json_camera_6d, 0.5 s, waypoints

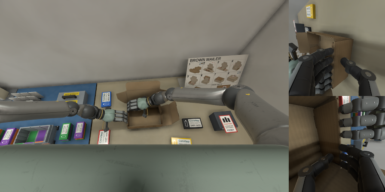R -95 87 801, -82 33 47, -57 -38 -73, 13, tips 0 -17 145, 23 13 146, 0 13 146, -23 13 146. L -130 150 761, 75 30 59, -66 39 64, 17, tips 0 18 145, 23 -17 147, 0 -17 147, -23 -16 147. Base. Head 0 60. Camera 814, 0 -50 -87
{"right": {"position": [-0.095, 0.087, 0.801], "rotation": [0.063, 0.863, -0.501, -0.567, -0.382, -0.730], "gripper": 0.013, "thumb": [0.000, -0.017, 0.145], "index": [0.023, 0.013, 0.146], "middle": [0.000, 0.013, 0.146], "ring": [-0.023, 0.013, 0.146]}, "left": {"position": [-0.130, 0.150, 0.761], "rotation": [0.041, 0.872, -0.488, -0.662, 0.389, 0.641], "gripper": 0.017, "thumb": [0.000, 0.018, 0.145], "index": [0.023, -0.017, 0.147], "middle": [0.000, -0.017, 0.147], "ring": [-0.023, -0.016, 0.147]}, "base": [0.000, 0.000, 0.000], "head": [0.001, 1.046]}

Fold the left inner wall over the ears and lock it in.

{"right": {"position": [-0.083, 0.097, 0.821], "rotation": [0.053, 0.858, -0.510, -0.609, -0.377, -0.698], "gripper": 0.001, "thumb": [0.000, -0.018, 0.145], "index": [0.023, -0.004, 0.138], "middle": [0.000, -0.001, 0.140], "ring": [-0.023, 0.002, 0.141]}, "left": {"position": [-0.130, 0.151, 0.766], "rotation": [0.043, 0.871, -0.489, -0.662, 0.391, 0.639], "gripper": 0.017, "thumb": [0.000, 0.018, 0.145], "index": [0.023, -0.015, 0.146], "middle": [0.000, -0.016, 0.147], "ring": [-0.023, -0.017, 0.147]}, "base": [0.000, 0.000, 0.000], "head": [0.000, 1.046]}
